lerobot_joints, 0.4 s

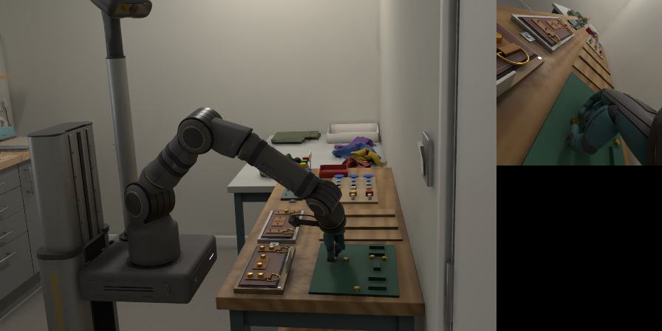R joints 28 39 20 89 30 56 -105, 519 3 10, 0 0 -100, 25 97 0, 10, tips 15 24 91, 14 56 91, 6 37 62. Torso joints 525. Base. Camera 585 -1309 546, -19 96 -22, 98 19 -6
{"j1.pos": 28.1, "j2.pos": 38.9, "j3.pos": 20.0, "j4.pos": 88.9, "j5.pos": 30.2, "j6.pos": 56.2, "j7.pos": -105.4, "grip.pos": 12, "thumb_x.pos": 14.6, "thumb_y.pos": 23.8, "thumb_z.pos": 90.9, "index_x.pos": 14.4, "index_y.pos": 55.8, "index_z.pos": 91.4, "middle_x.pos": 5.6, "middle_y.pos": 36.5, "middle_z.pos": 62.2, "t1.pos": 524.7, "forward.pos": 0.0, "left.pos": 0.0, "turn_left.pos": 0.0}

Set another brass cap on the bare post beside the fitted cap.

{"j1.pos": 28.0, "j2.pos": 39.4, "j3.pos": 20.0, "j4.pos": 89.4, "j5.pos": 30.1, "j6.pos": 54.9, "j7.pos": -105.9, "grip.pos": 12, "thumb_x.pos": 14.6, "thumb_y.pos": 23.7, "thumb_z.pos": 90.9, "index_x.pos": 14.4, "index_y.pos": 55.0, "index_z.pos": 91.7, "middle_x.pos": 5.6, "middle_y.pos": 35.9, "middle_z.pos": 61.7, "t1.pos": 524.7, "forward.pos": -0.1, "left.pos": 0.0, "turn_left.pos": 0.0}
